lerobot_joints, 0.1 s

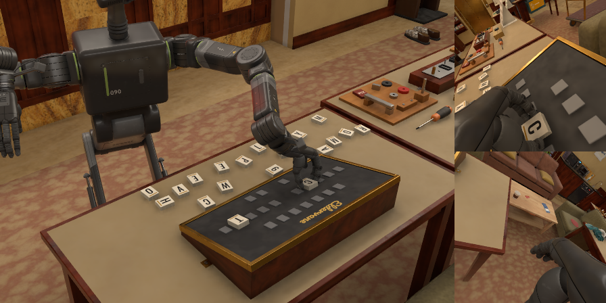R joints 125 89 -82 132 -95 93 -130, 367 -360 216, -1 0 -100, 99 -15 -1, 96, tips 15 -12 123, 21 106 124, 4 106 125, -13 107 122, -28 104 102. L joints 109 26 -118 51 75 -95 133, 659 385 81, 22 9 -97, 29 -96 -2, 31, tips 15 -21 124, 24 -67 126, 6 -67 126, -10 -42 56, -22 -41 51. Torso joints 207. Base. Camera 1721 -274 996, -78 30 -55, 36 93 0
{"right_j1.pos": 124.7, "right_j2.pos": 88.6, "right_j3.pos": -82.1, "right_j4.pos": 131.6, "right_j5.pos": -94.7, "right_j6.pos": 92.8, "right_j7.pos": -130.5, "right_grip.pos": 100, "right_thumb_x.pos": 14.9, "right_thumb_y.pos": -12.0, "right_thumb_z.pos": 123.1, "right_index_x.pos": 21.1, "right_index_y.pos": 105.6, "right_index_z.pos": 124.2, "right_middle_x.pos": 4.0, "right_middle_y.pos": 106.3, "right_middle_z.pos": 125.3, "right_ring_x.pos": -12.5, "right_ring_y.pos": 106.7, "right_ring_z.pos": 121.6, "right_little_x.pos": -28.1, "right_little_y.pos": 104.4, "right_little_z.pos": 102.2, "left_j1.pos": 109.0, "left_j2.pos": 26.0, "left_j3.pos": -117.9, "left_j4.pos": 50.8, "left_j5.pos": 75.2, "left_j6.pos": -94.6, "left_j7.pos": 133.2, "left_grip.pos": 33, "left_thumb_x.pos": 15.2, "left_thumb_y.pos": -20.8, "left_thumb_z.pos": 124.5, "left_index_x.pos": 24.0, "left_index_y.pos": -67.3, "left_index_z.pos": 125.6, "left_middle_x.pos": 6.2, "left_middle_y.pos": -66.8, "left_middle_z.pos": 125.7, "left_ring_x.pos": -10.4, "left_ring_y.pos": -42.1, "left_ring_z.pos": 56.3, "left_little_x.pos": -21.7, "left_little_y.pos": -41.5, "left_little_z.pos": 51.3, "t1.pos": 206.9, "forward.pos": 0.0, "left.pos": 0.0, "turn_left.pos": 0.0}

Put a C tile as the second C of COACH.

{"right_j1.pos": 124.8, "right_j2.pos": 88.6, "right_j3.pos": -82.0, "right_j4.pos": 131.6, "right_j5.pos": -94.6, "right_j6.pos": 92.8, "right_j7.pos": -130.5, "right_grip.pos": 100, "right_thumb_x.pos": 14.9, "right_thumb_y.pos": -12.0, "right_thumb_z.pos": 123.1, "right_index_x.pos": 21.1, "right_index_y.pos": 105.6, "right_index_z.pos": 124.2, "right_middle_x.pos": 3.9, "right_middle_y.pos": 106.3, "right_middle_z.pos": 125.3, "right_ring_x.pos": -12.6, "right_ring_y.pos": 106.7, "right_ring_z.pos": 121.6, "right_little_x.pos": -28.2, "right_little_y.pos": 104.3, "right_little_z.pos": 102.2, "left_j1.pos": 109.1, "left_j2.pos": 26.0, "left_j3.pos": -117.8, "left_j4.pos": 51.0, "left_j5.pos": 75.2, "left_j6.pos": -94.7, "left_j7.pos": 133.2, "left_grip.pos": 35, "left_thumb_x.pos": 15.1, "left_thumb_y.pos": -19.4, "left_thumb_z.pos": 124.5, "left_index_x.pos": 24.0, "left_index_y.pos": -69.1, "left_index_z.pos": 125.6, "left_middle_x.pos": 6.4, "left_middle_y.pos": -68.5, "left_middle_z.pos": 125.7, "left_ring_x.pos": -10.7, "left_ring_y.pos": -42.4, "left_ring_z.pos": 56.0, "left_little_x.pos": -21.2, "left_little_y.pos": -41.5, "left_little_z.pos": 51.3, "t1.pos": 206.9, "forward.pos": 0.1, "left.pos": 0.0, "turn_left.pos": 0.0}
